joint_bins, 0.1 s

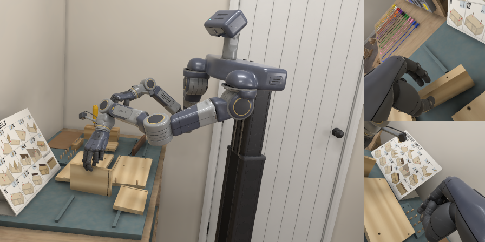R joints 98 38 -67 121 69 -70 -20, 442 -310 256, 40 14 -91, 85 31 42, 0, tips 21 44 80, 18 48 125, 6 44 75, -10 40 66, -22 39 60. L joints -6 71 -77 56 34 -107 116, 567 18 135, 0 0 -100, -50 -87 0, 27, tips 15 -26 124, 24 -67 125, 6 -69 125, -10 -40 66, -22 -39 60. Torso joints 683. Base. Camera 695 1317 678, -33 -91 -25, -94 32 10

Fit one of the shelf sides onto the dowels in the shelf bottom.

128 128 128 128 128 128 128 0 128 128 128 128 128 128 128 128 128 128 128 128 128 128 128 127 126 128 127 127 129 129 55 128 127 128 128 129 128 128 129 128 128 128 128 128 128 128 128 128 128 128
